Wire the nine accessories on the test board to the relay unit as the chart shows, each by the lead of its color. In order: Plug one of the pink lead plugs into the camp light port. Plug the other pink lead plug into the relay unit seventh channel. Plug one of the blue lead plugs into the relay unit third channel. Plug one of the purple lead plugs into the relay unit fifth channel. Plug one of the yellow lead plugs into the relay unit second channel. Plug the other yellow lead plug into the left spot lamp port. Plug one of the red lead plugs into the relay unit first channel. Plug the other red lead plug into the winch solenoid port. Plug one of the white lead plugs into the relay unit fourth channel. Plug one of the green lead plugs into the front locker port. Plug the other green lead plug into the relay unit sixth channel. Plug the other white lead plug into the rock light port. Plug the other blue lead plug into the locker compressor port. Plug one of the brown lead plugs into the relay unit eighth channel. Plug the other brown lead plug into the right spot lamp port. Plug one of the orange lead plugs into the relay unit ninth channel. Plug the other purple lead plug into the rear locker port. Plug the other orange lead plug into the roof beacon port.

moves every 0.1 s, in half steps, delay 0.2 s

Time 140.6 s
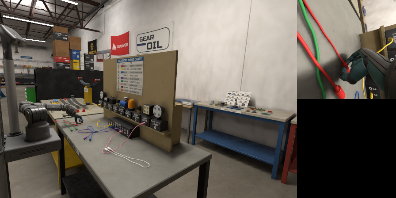C509 R335624620536591481547500588004t515526590i515549592m505537555e270567537

R502380499e500448492
R503362497e505442495
R516360490496490501500e511426493
R537372478492476502500e518412491
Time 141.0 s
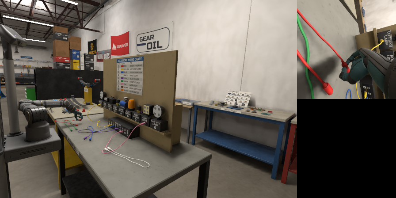C509 R334611620536591481547500588004t515526590i515549592m505538553e270560536

R564402462488460503500
R584444451485448504500
R597480443483440505500
R604504439481436505500e583380494
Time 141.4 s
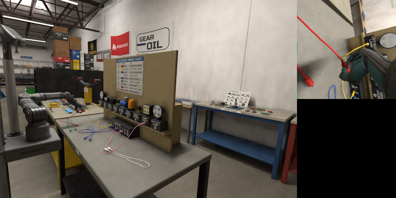C509 R338594618537591482539502592004t515527590i515549592m505538553e272550535

R605518437480432503500e599390498
R605526437480432501500
R605536437479430499500
R603544437479430499500
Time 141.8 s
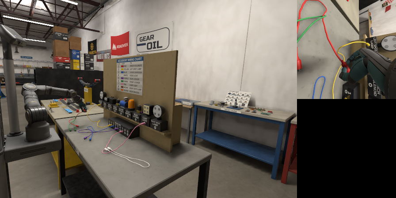C509 R353592610539591485509512599004t515527590i515549592m505538553e282532534

R605552437481430497500e616466523
R603560437480430495500e610488531
R605568443482432494500e605512542
R607580453482438494500e607534552
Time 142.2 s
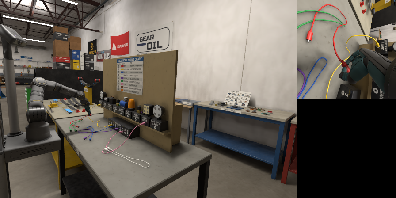C509 R368598601544589490474523594004t515527590i515549592m505538553e300522536

R600582471486448495500e600550556
R585578494491466498500
R562560506496480499500
R535538507
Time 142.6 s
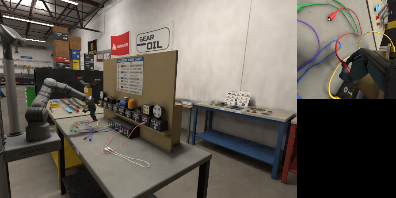C509 R384609594549587497447532578004t515527590i515549592m505538553e315525543

R518518504
Rt499510495i502489494
hold
hold
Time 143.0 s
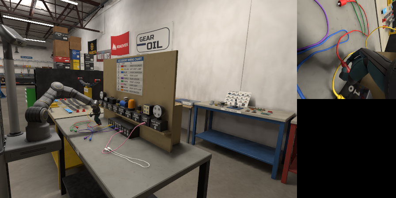C509 R391617595549587500440534572004t515527590i515549592m505538553e323531548

hold
hold
hold
hold
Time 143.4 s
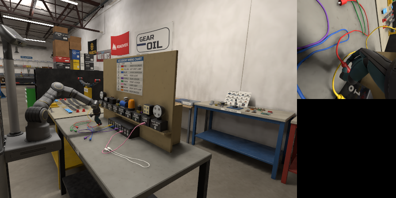C509 R391617595549587500440534572003t514527590i515549592m505538553e323532548

hold
hold
hold
hold
